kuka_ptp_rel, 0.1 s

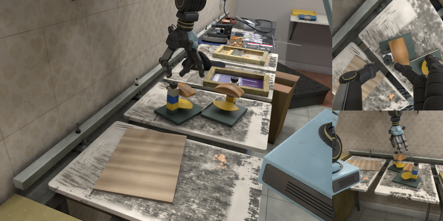R joints -23 23 -26 114 18 38 93, 679 45 208, 15 1 -99, -28 -96 -5, 34, tips 0 -29 175, 30 103 173, 0 28 178, -30 104 172. Torso joints 482. Camera -29 752 600, 63 -59 -49, -66 -75 4

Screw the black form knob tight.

PTP_REL {A1 -0.77, A2 -2.62, A3 -0.39, A4 2.87, A5 -0.20, A6 -3.22, A7 0.14}
GRIP(56.4)
SET_thumb({thumb_x 0.0, thumb_y -3.9, thumb_z 0.3})
SET_index({index_x 0.0, index_y 5.3, index_z -4.0})
SET_middle({middle_x 0.0, middle_y 3.2, middle_z 0.3})
SET_ring({ring_x 0.0, ring_y 3.3, ring_z -2.3})
